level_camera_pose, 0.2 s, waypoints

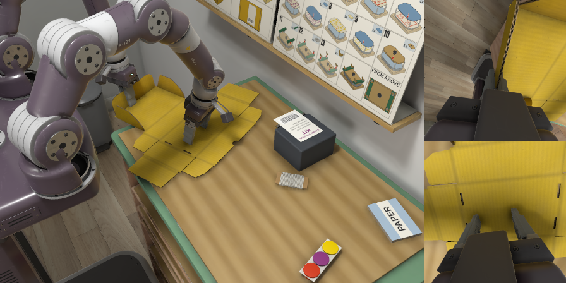R -95 786 925, -23 96 14, 51 0 86, 71. L -312 788 1092, 10 99 -7, 80 -12 -58, 7. Base. Camera 814, -4 67 74, 100 6 0
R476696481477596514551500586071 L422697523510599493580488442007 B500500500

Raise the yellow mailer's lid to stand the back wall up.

R473697484476596514551500586071 L418697526508600495580491441000
